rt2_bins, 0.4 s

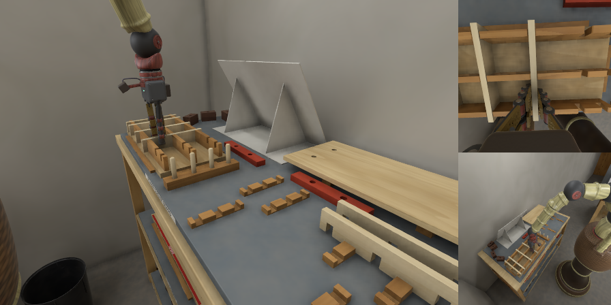R 393 498 68, 0 0 -100, 29 -96 0, 11. Base. Camera 432 -278 321, 21 90 -38, 97 -24 -3

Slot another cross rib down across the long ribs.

0 128 128 128 128 128 128 204 128 128 128
